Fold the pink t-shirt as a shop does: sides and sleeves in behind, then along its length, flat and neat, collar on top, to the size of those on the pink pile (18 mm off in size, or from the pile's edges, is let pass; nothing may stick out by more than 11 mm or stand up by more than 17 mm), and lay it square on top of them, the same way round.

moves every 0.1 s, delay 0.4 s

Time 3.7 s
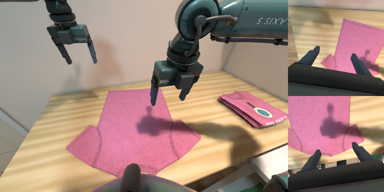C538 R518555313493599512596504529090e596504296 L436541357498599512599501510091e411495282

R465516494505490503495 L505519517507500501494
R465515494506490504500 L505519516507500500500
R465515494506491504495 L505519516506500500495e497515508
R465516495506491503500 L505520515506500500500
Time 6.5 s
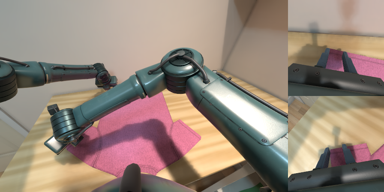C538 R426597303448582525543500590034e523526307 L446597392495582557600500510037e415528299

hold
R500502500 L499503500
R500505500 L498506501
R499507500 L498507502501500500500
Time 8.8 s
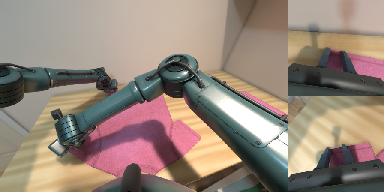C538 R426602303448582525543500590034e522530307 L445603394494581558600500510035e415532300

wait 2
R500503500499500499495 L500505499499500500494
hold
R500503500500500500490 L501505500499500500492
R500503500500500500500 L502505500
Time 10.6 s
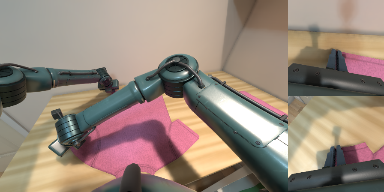C538 R425602303448581525543500590006e522530307 L447602394494581558600500509005e416532300

R500504501
hold
R500503500
hold
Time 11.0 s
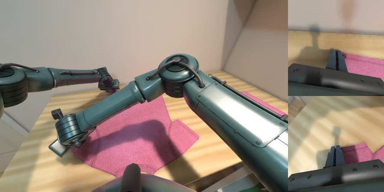C538 R426602303448582525543500590003e522530307 L448602394494581558600500509005e417532301

hold
R501498501 L501503499
R501492501 L501500499
R502485501 L502497500499500499500
R504480500 L502494500499499499500
R506478500 L502492500
R508478501 L502491500499500500500
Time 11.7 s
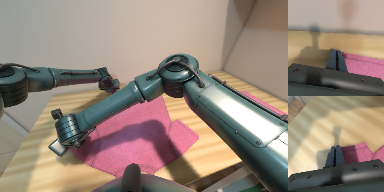C538 R426602303448582525543500590003e522529307 L448602394494581558600500509005e417532301

R510478501 L503492501
R513479501499500499500 L504492501
R515480502 L504493500
R517482502 L504493500
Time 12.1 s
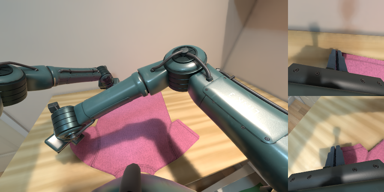C538 R428594303448582525543500590003e525525308 L449600394495582557600500510004e417531300

R517483502 L505494501
R518485502 L505494501
R519487501 L505495501
R520488501 L505496501
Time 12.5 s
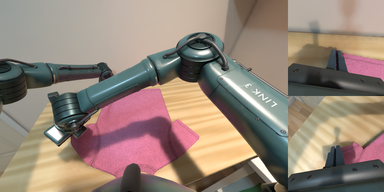C538 R433585304449582524543500590003e531519309 L450597394495583556600500510004e418530300

R521489502500501500500 L506496500
R520491503 L506497500
R517494502 L505498500
R513496501 L503499501
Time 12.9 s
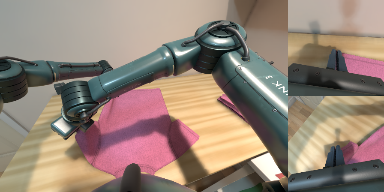C538 R441578304449582524543500590003e539514310 L452594394495582556600500510004e419529301

R507498500
L501500500
hold
hold
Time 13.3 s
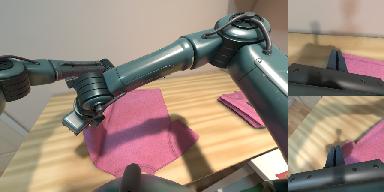C538 R448574305449582525544500590003e548511311 L454593394495582556600500510004e421529301

hold
hold
hold
hold
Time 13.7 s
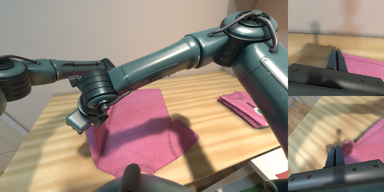C538 R451574305449582525544500590003e550511311 L455593394495582556600500510004e421529301

hold
R505498500500498500500 L501498500500500501500
R510495500500497501500 L502497501500500503500
R515493501500497502500 L504495502500500504500
R519493501501496501500 L505495502500500505500
R521494501501495501500 L505495502500500505500
R523495501500494501500 L506497501500500506500
R523498501500494502500 L506498501500500506500
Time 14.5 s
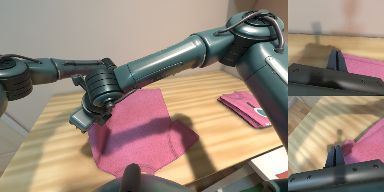C538 R454572305447582523541501591003e553511311 L456592395493582556600502510004e422528301

R523500501500495502500 L506500501500500506500
R524502501500495501500 L506501501500500505500
R524504501500495501500 L506502501500500505500e515498502
R524505502501495501500 L506502501499500506500
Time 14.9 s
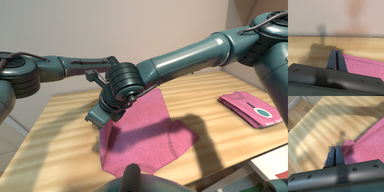C538 R463570306444580520534500594003e564511311 L458590395486582556599510510004e427527303

R523505502501495501500 L507502501499500506500
R522506501500494501500 L506503501499500506500
R521508501500494502500e527511492 L506503501500500506500
R520510502500495502500e525510491 L506504500500500505500
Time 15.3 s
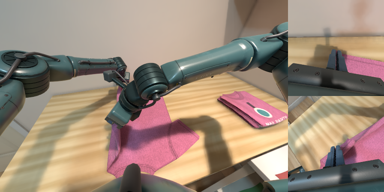C538 R473571307441579516527500596003e578514310 L461590396480580556598518510004e433527304

R519510501500496501500 L505504500500500505500
R515509501500496501500 L503504501500500504500
R511507500500497501500 L503502501500501503500
R506504500 L502502500
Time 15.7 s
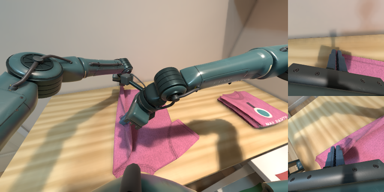C538 R483574307438577512519500598003e590519307 L464591396473579555596527509004e439528305

L500501500500500501500
hold
L500500500
hold
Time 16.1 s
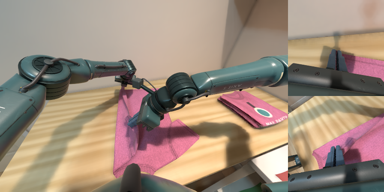C538 R488577308436576509514500599003e598523304 L465592396469577555594531509004e443530305

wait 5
R497497500 L499499500499500499500
R493493500500502500500 L499498499
R489489499500503499500 L498497499500500499500
R486486499500504499500 L498497499500500498500
R484485499500505499500 L496497499500500498500
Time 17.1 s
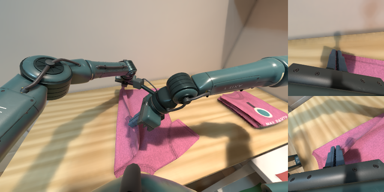C538 R489577308436576509514500599003e598523304 L465593396468577555594532509004e444530305

R483485499500505499500 L496497499500500498500
R482485498500505499500 L496497499500500498500
R481485499500504499500 L496498499500500498500
R480485499500504499500e477484503 L494498499500500498500
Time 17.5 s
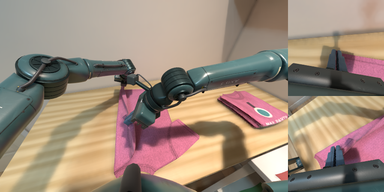C538 R485573308437577512518500598003e593519305 L464592396470578554595530509004e442529305

R480485500500504500500e477483501 L493498499500500498500
R480487500500504500500 L493498499501500498500
R480491500500504499500 L493499499501500498500
R480498499 L494500499
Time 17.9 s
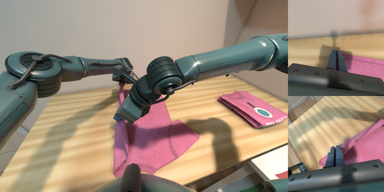C538 R477566307439578516525500597003e584513307 L463590396472579554596528509004e439528305

R481504498 L495501500
R483510499 L496502500
R484514499 L497503500
R487515499 L498502500
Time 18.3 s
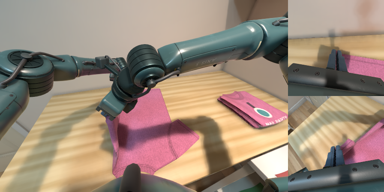C538 R468561307441579519531500595003e574508308 L460590395475579555597525509004e435527304

R491513499 L498502500
R495507500
hold
R500500500
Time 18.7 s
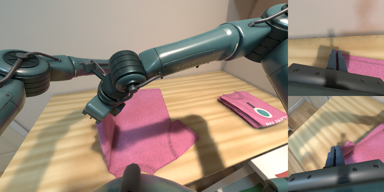C538 R461565306442579520532500595003e565509310 L458591395475579555597524509004e433527304

hold
hold
hold
R505501500 L502500500
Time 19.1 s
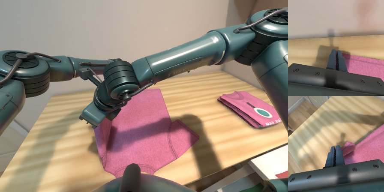C538 R458568306442579520532500595003e562510311 L457591395475579555597524509004e433527304

R510502500500499500500 L504501500499500502500
R515504500 L507502501499500503500
R517506500500498500500 L508502501500500503500
R519508500500498500500 L507502501500500504500
R520509501500498500500 L507503501500500504500
R520512501500497500500 L507504501500500504500
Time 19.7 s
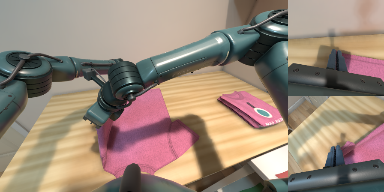C538 R461569306441579519531500595003e564511311 L458592395474579555596526509004e434527304

R519514500500497500500e520508498 L506503501500500504500
R517516500500497501500e519509498 L506503501500500504500
R517517501500497501500e519511498 L505504501500500504500e509510501
R517518501500497501500e519513498 L505505501499500503500
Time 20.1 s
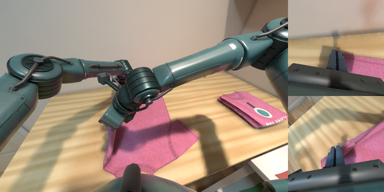C538 R469572306441578518528500596003e572513311 L462593395469578555595531509004e439529305

R516518500500497502500e519513497 L504505500499500503500
R517517500e519515497 L505504500500500503500
R517516500500498501500e520514496 L505504501500500503500
R517516501501497501500e519511494 L504503501500500503500
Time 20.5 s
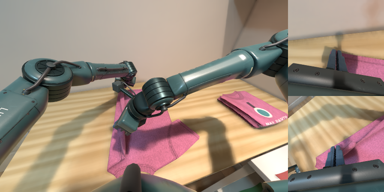C538 R477579307439578515524500597003e581517310 L464594396465576554593537509004e444532305

R517516501501497502500 L504504501500500503500
R518516501500497502500 L504503501500500503500
R518516500 L504503501
R516514501500498501500 L503503500500500502500
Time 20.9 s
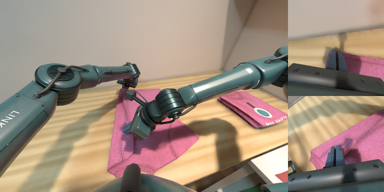C538 R484587307437576513520500598003e589523308 L466596396462575554591540509004e448535305

R514512501500498500500e509504494 L502503500e504509500
R512509501e511503494 L502503500500500501500
R510507501500499500500e509504494 L501503501500500501500
Re506503496
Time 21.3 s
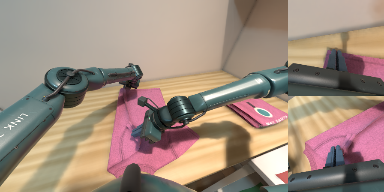C538 R491593307434575511517500599003e598528305 L468597397459574554590544509004e452537305

L501500500
hold
R500500500
hold
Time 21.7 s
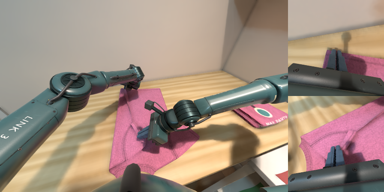C538 R496597308434574510515500599003e603530302 L468598397457573553589545508004e453540305

hold
R500500500500500500510
R501500500 L501500500500500500506
R502499500 L501499500
R502499500500500500507 L502499500500500500508
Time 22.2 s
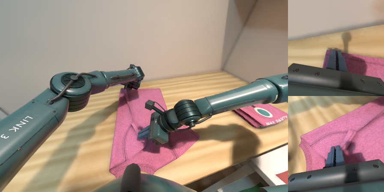C538 R496597308434574510515500599003e603530302 L468598397457573553589545508004e454540305

R502499500
R502499500500500500508 L501500500500500500506
R502499500 L501500500
R501499500500500500505 L502499499500500500504
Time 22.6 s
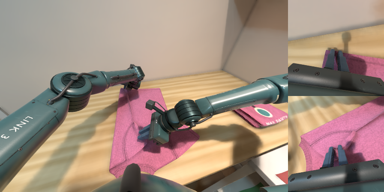C538 R497596308434574510515500599017e603530302 L469598397457573553589545508015e454540305

R501499500
R501499500
hold
hold
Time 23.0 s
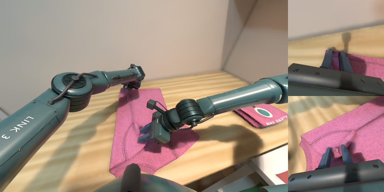C538 R498596308434574510515500599032e604530301 L469598397457573553589545508026e454540305

R499498501500501498500 L500500500500500498500
R497496502499502496500 L500500500501500495505
R495494502499503495500 L500500501501500494500
R494494502499503494500 L500501501500500493504
R493495502499503493500 L500501500500500492500
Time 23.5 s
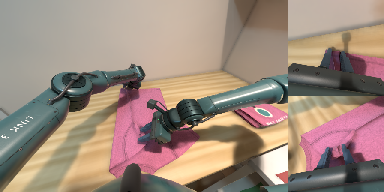C538 R498596308434574510515500599033e605529301 L470597396457573553589545508027e454540305

R491496503498504492500e477484511 L500500500501500491500
R489498502498503491500e472485512 L500500500501500493500
R487500502498502491500e469485511 L500501500501500495500
R484502502498502490500e466489512 L500502500500500495500
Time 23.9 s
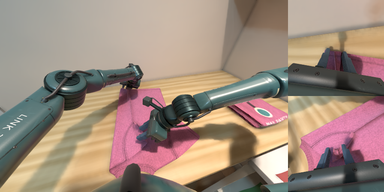C538 R496594309440579511519500598033e600526303 L470598397464576554592538509036e450539306

R482501502498503490500e463490511 L499500500500500495503
R482502501497503490500e463491509 L499500500501500496500
R484503501497502490500 L500501500501500496504
R487503502498502490500 L500500500500500495500
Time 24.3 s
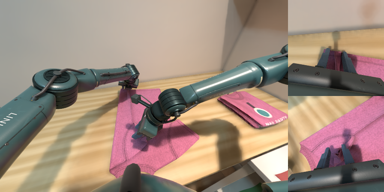C538 R491593309451586511523500597033e589520308 L470599397472579555596528509036e445538306

R490505502498503489500 L501501500500500494500
R494511502497504489500 L501501500501500494500
R496516502496504489500 L500502500501500493500e490496499
R499514502497503491500 L502501500500500494500
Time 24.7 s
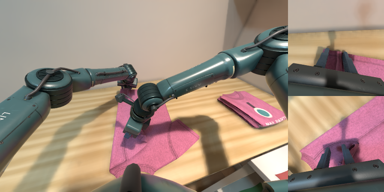C538 R484594310465593509527500596033e573516312 L469599397477580556597522510040e441538306

R502508502498502494500 L502500500500500495500
R507504502 L505501500
R512502503 L507501501500500498500
R517500503 L511501501
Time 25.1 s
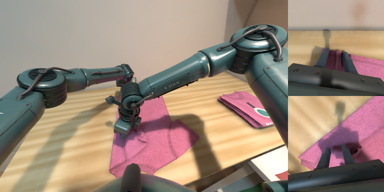C538 R481599311481598506532500595033e561517313 L470599397485581557599512509040e437537305

R520500503 L511500501500500498500
R522500503 L512500501
R523500503 L512500501500500498500
R522500504e519495495 L512500501
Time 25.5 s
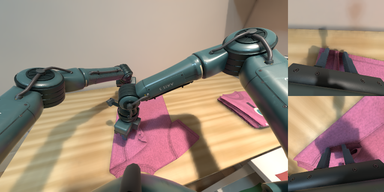C538 R483601312487599505533500594033e560518314 L472600397489582556599507509040e437537305

R520500504e518496495 L510500501501500499500
R519500503 L510500500501500499500
R520500503 L510500501500500499500
R520500503 L510500501500500499500
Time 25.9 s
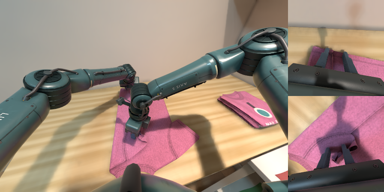C538 R493601313486599505533500594033e569518313 L477600397491582556599504509040e440539306

R520500503 L510500501500500499500
R519500503 L509500501500500499500
R518499503 L509500501500500499500
R517500503 L509499500500500498500
